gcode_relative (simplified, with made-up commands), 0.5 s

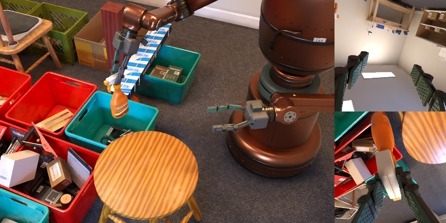R 545 -668 757, 44 -17 -88, 38 93 1, 23. L 637 -217 783, 50 -86 0, 86 50 0, 82. Camera 1554 -28 1776, -64 -26 -72, -38 93 0

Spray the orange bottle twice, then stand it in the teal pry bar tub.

T1 G91 G1 X-51.7 Y-102.3 Z-7.6 A0.1 B0.1 C-17.4 S12.6
